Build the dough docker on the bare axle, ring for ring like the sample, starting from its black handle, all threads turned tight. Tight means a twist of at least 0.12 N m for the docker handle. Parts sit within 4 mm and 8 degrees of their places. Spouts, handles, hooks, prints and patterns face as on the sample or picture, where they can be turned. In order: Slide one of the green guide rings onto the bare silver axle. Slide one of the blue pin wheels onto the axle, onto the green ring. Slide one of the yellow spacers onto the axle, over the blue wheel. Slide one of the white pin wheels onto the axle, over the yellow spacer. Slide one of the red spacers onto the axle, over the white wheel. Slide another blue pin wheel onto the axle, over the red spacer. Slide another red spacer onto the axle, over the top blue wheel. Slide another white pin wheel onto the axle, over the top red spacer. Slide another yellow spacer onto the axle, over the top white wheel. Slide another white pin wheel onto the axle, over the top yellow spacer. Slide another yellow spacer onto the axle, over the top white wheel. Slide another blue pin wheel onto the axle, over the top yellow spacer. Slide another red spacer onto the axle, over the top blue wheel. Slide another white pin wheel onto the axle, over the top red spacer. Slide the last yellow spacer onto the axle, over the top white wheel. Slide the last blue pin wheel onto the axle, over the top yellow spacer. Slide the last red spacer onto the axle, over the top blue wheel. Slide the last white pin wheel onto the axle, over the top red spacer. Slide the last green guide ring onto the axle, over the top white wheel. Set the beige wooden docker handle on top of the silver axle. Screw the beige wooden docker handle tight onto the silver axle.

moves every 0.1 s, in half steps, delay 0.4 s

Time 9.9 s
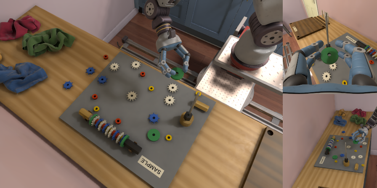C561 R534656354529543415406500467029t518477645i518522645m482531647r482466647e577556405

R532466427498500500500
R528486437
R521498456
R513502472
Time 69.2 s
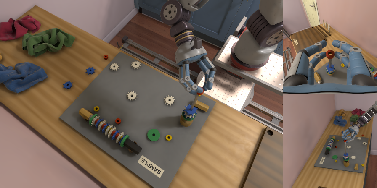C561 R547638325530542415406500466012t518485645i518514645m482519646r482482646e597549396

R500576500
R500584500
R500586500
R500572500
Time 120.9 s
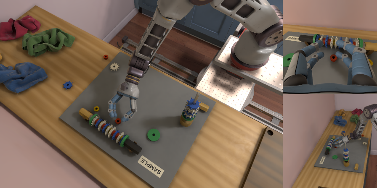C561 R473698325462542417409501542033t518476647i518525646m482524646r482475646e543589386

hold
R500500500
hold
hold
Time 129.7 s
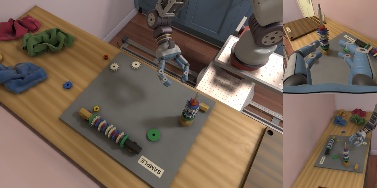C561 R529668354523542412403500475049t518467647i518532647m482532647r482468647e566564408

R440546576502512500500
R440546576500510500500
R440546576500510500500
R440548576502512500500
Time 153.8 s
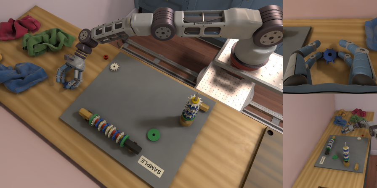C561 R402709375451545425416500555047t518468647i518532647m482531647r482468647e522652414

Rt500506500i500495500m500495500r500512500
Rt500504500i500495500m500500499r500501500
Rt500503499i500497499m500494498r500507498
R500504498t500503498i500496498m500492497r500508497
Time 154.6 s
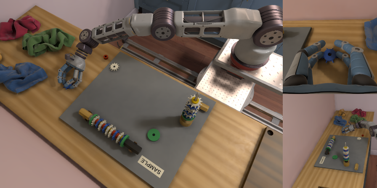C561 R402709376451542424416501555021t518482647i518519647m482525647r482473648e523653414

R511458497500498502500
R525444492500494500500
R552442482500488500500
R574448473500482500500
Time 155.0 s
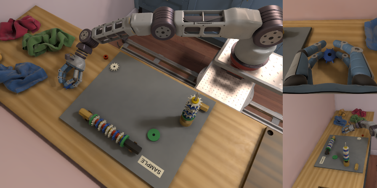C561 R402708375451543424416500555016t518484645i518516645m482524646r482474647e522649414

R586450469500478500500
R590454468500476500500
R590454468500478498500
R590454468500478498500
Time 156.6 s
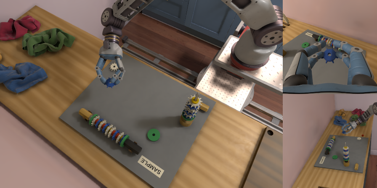C561 R471666351497542409400500503015t518484645i518516645m482524646r482474647e548580406

R588454468500478498500
R590454466500478498500
R588456466500478500500
R588458468500478500500
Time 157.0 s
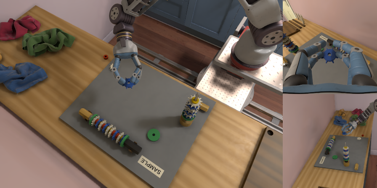C561 R489658345510542410401500489015t518484645i518516645m482524646r482474647e556571403

R590458468500478500500
R592460467500476500500
R593464465500476498500
R590468466500478498500
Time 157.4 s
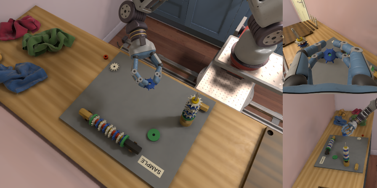C561 R509648338524543413404500473015t518484645i518516645m482524646r482474647e568562399

R583476471500480500500
R572486474498482500500
R550496481498488500500
R529502489500494500500
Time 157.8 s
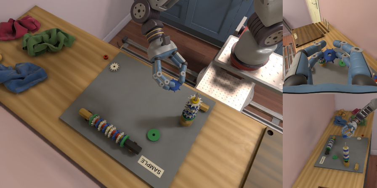C561 R529639331539543418410500457015t518484645i518516645m482524646r482474647e580555395

R514502495
R502502499500498498500
hold
hold
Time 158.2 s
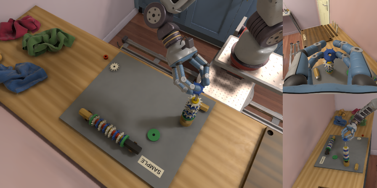C561 R545636325549542423416500446015t518484645i518516645m482524646r482474647e588552393

hold
R500500500
hold
hold
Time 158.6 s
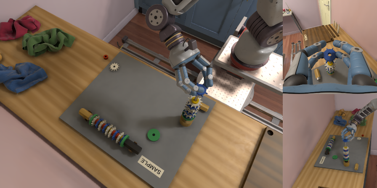C561 R547636325550542424416500445015t518484645i518516645m482524646r482474647e588552393

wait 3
R500508500
R500518498
R500526498
R500532498
R500536500
R500536500
R500538500
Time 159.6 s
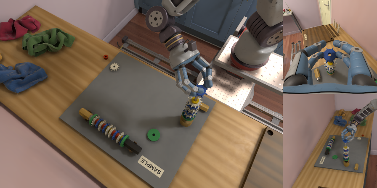C561 R547638325550542424416501445015t518484645i518516645m482524646r482474647e587552392

R500538500
R500530500t500495501i500505501m500497499r500503499
R500520500t500486502i500514502m500506500r500495500
R500510500t500481502i500520502m500512501r500490500
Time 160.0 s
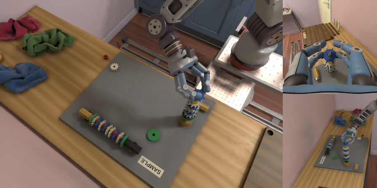C561 R547645325550542424416500445015t518484645i518516645m482524646r482474647e583554391

Rt500484501m500512500r500490500
Ri500510500
hold
Rm500501500r500499500
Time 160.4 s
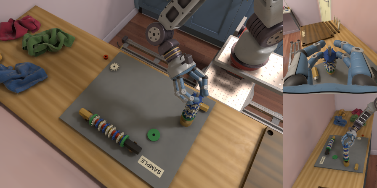C561 R547652325550542424417501445024t518479646i518520646m482525646r482473647e579557390

hold
R498500501
R494498509
R487496520
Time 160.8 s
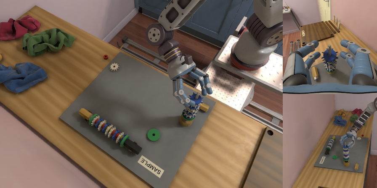C561 R547652325550542424416500445057t518463647i518536647m482537647r482463647e579557390

R475494537
R463498553500502500500t500502500i500498500m500498500r500502500
R448508563500506500500t500506500i500495500m500495500r500505500
R436522569500510500500t500509500i500491500m500491500r500509500
R432532570500512500500i500490500m500489500r500511500
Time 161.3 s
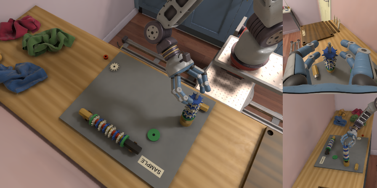C561 R545652328550542424416500445057t518463647i518536647m482537647r482463647e578557391

R430538568500514500500t500506500i500495500m500495500r500505500
R431540566500514500500t500504500i500495500m500495500r500505500
R431540566502514500500t500506499i500494499m500495499r500506499
R431540566502514500500t500502500i500499500m500498500r500502500
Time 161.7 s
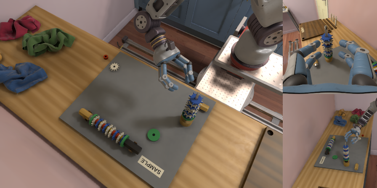C561 R533654342546542422414500450045t518470647i518531647m482531647r482469647e572560397

R431540566500514500500i500499500
R431540566500514502500t500499500i500501500
R431540566500516502500
R431540566502516500500
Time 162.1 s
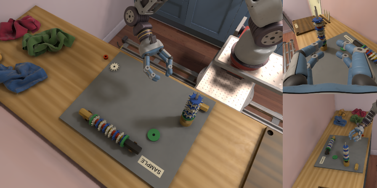C561 R517663356537542417409501459031t518476647i518524646m482524646r482476647e561567405

R431540566502514500500
R431538566500514500500
R431538566500516500500
R431540564500516500500
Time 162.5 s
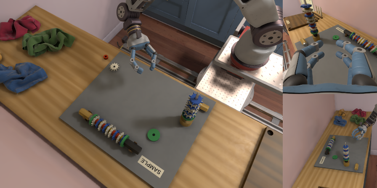C561 R501672371528542414405500469032t518476647i518524646m482525647r482476647e551577414

R431540564500514500500
R431540566500514500500
R431538566500516500500
R431540566501516502500
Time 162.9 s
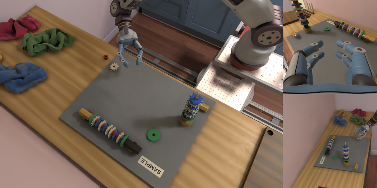C561 R486680385519542411402500480032t518476647i518524646m482525647r482476647e544589423

R431540564501516502500
R431540564500516500500
R431538564500514500500
R439534557500512500500
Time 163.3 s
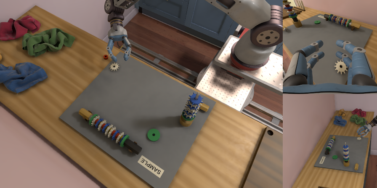C561 R470689399509542410400501490032t518476647i518524646m482525647r482476647e537603432

R450528546500512500500
R466520531500510502500
R481512520
R490506508500502500500
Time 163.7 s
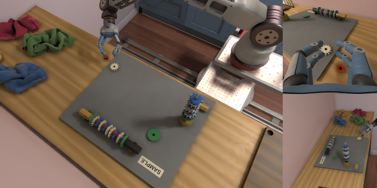C561 R455698413500543409400500500032t518476647i518524646m482525647r482476647e532621440

hold
R500500500
hold
hold
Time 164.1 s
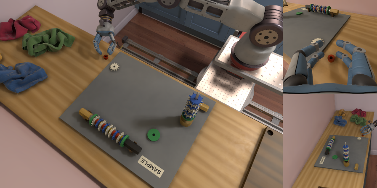C561 R448702419495542410400500506032t518476647i518524646m482525647r482476647e531634444

hold
R499508498502500500500
R499518498
R499526498504500499500
R498530500
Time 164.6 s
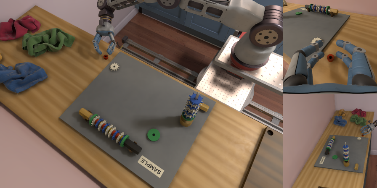C561 R448702419495542410400500506032t518476647i518524646m482525647r482476647e531635444

R498526500502500500500
R498520500
hold
R500502500
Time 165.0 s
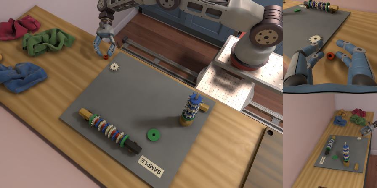C561 R448706419495544411400500506032t518476647i518524646m482525647r482476647e530637443

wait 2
R500502500498500500500t500503500i500497500m500496500r500504500
R500504500496500501500t500507500i500494500m500493500r500507500
R500502500496500501500t500510500i500490500m500490500r500510500
Rt500511500i500489500m500488500r500513500
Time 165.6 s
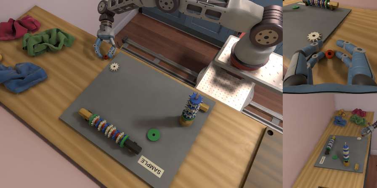C561 R447709419495545411400500506032t518476647i518524646m482525647r482476647e530640443

R500502500t500502499i500496499m500496499r500505498
Rt500499499m500497498r500504498
Rr500504497
hold
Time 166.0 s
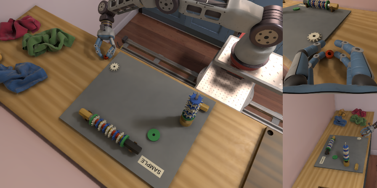C561 R447709419495542410400500506018t518483647i518518646m482518647r482480647e530641444

R500500500
R500496500
R500486500
R502476500
